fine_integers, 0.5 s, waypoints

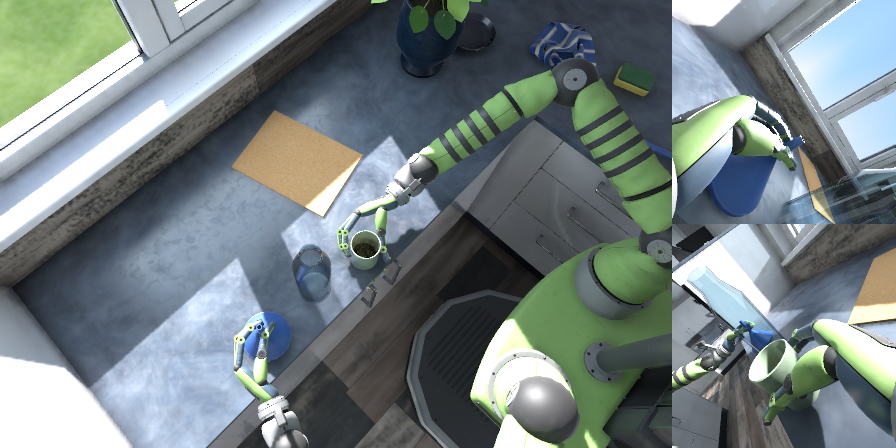R 528 202 41, -57 75 -34, 80 61 0, 80, tips 15 -8 145, 23 86 144, 6 89 144. L 560 497 90, 54 -84 0, -84 -54 0, 11, tips 15 -30 147, 23 -55 143, 6 -56 144. Camera 331 520 1138, 26 -27 -93, -71 -71 1
52822,20247,4147,-8739,-17651,-6142,7993,1502,-766,14511,2291,8552,14362,601,8901,14361,56037,49664,8990,16230,-8813,16156,1055,1511,-2994,14692,2330,-5511,14334,639,-5586,14380

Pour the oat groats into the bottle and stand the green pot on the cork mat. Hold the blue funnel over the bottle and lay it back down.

52873,20287,5900,-8751,-17642,-6125,6646,1502,-66,14611,2218,7763,14288,600,8482,14298,56079,49586,10904,16532,-9726,16313,0,1579,-3801,14657,2130,-4611,14034,542,-4884,14173
